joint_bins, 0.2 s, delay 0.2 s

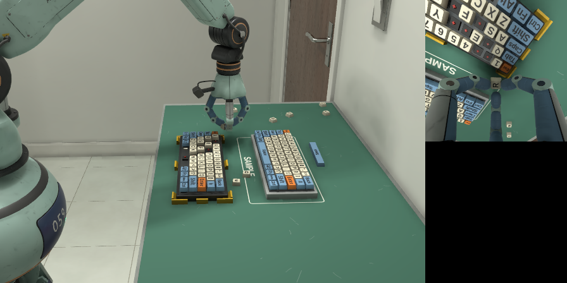R joints -36 46 87 -3 43 -52, 456 340 54, 0 1 -100, -1 100 1, 18, tips 0 -19 133, 15 9 132, -14 8 132. Torso joints 318. Base. Camera 379 -752 540, 3 90 -43, 100 -4 0

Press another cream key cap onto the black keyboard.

131 118 149 127 117 62 29 128 128 128 128 128 128 128 128 128 128 128 128 128
